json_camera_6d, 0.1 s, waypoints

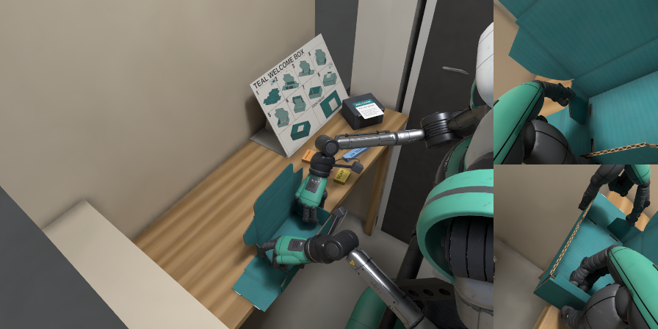R 210 155 1066, 18 71 68, -59 64 -50, 14, tips 16 31 123, 23 61 123, 6 60 123, -10 44 56, -22 42 51. L 106 257 952, -5 64 76, 93 32 -20, 90, tips 19 -5 127, 24 -110 122, 7 -109 124, -10 -40 66, -21 -39 60. Base. Camera 910, -13 -70 -70
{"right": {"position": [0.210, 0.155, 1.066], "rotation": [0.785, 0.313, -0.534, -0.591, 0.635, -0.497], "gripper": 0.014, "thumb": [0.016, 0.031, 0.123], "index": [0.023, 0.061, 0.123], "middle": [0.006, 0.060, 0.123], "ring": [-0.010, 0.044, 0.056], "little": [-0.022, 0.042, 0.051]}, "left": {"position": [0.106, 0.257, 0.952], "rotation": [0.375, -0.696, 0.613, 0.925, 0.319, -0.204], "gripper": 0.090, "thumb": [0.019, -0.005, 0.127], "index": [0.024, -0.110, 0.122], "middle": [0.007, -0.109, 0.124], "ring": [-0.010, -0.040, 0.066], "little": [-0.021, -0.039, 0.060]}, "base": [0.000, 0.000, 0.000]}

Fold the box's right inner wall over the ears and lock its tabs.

{"right": {"position": [0.212, 0.152, 1.066], "rotation": [0.774, 0.305, -0.555, -0.614, 0.578, -0.538], "gripper": 0.000, "thumb": [0.018, 0.055, 0.115], "index": [0.022, 0.056, 0.122], "middle": [0.006, 0.055, 0.120], "ring": [-0.010, 0.042, 0.057], "little": [-0.022, 0.042, 0.052]}, "left": {"position": [0.105, 0.259, 0.955], "rotation": [0.374, -0.694, 0.614, 0.926, 0.309, -0.215], "gripper": 0.080, "thumb": [0.019, -0.010, 0.127], "index": [0.024, -0.103, 0.125], "middle": [0.007, -0.108, 0.124], "ring": [-0.010, -0.040, 0.066], "little": [-0.021, -0.039, 0.060]}, "base": [0.000, 0.000, 0.001]}
